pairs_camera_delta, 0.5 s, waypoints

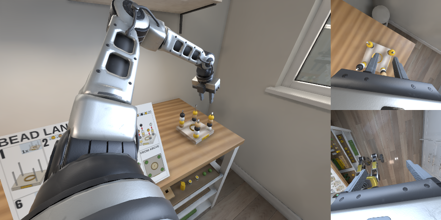R 399 154 -229, 0 87 49, 47 44 -77, 110. L 206 -55 600, 29 65 70, 71 35 -62, 39. Base. Head 62 30. Camera 466, 0 -87 -50

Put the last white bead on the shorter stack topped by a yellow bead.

R: position x=+0 y=+0 z=+0 | L: position x=-144 y=-4 z=+26 rotation rx=+0.1 ry=-28.9 rz=-16.0 | head pan=-0.1 tilt=+0.0
